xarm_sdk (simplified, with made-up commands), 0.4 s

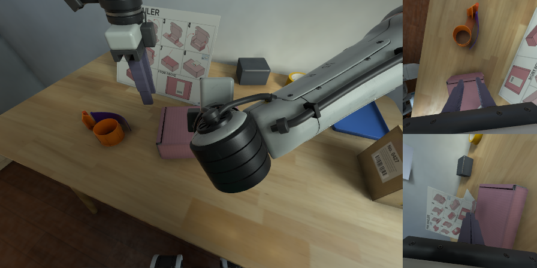R 460 -16 163, 87 4 -50, -50 -2 -87, 0. L 503 138 161, 0 0 -100, 100 5 0, 35. Base. Head 0 50. Camera 147 0 424, 64 0 -77, 0 -100 0
right.set_servo_cartesian([460.4, -16.5, 163.0, -119.9, 0.1, -87.3])
right.set_gripper_position(0)
left.set_servo_cartesian([503.4, 137.8, 160.8, -179.9, 0.2, 92.8])
left.set_gripper_position(233)
base.move(0.0, 0.0, 0.0)
head.move(0.1, 50.0)

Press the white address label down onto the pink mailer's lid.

right.set_servo_cartesian([452.3, -17.8, 125.7, -120.0, 0.0, -87.3])
right.set_gripper_position(2)
left.set_servo_cartesian([508.0, 73.5, 150.3, -179.9, 0.2, 92.8])
